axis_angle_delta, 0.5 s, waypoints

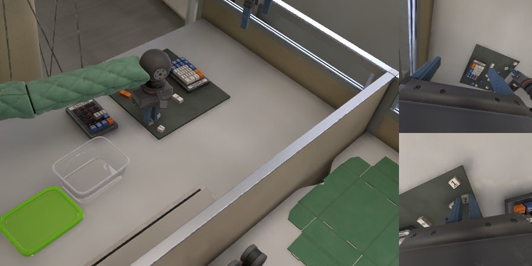R 728 -91 28, 0 0 -100, -29 -96 0, 15. L 821 259 286, 0 0 -100, 0 -100 0, 110. Camera 1389 -927 1088, -35 60 -72, 78 61 13

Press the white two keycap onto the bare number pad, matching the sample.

right position: -0.8 -0.5 2.4; rotation: -0.01 0.01 1.00 9.8; gripper: 1.1
left position: 0.0 0.0 0.0; rotation: -0.34 0.58 -0.74 0.1
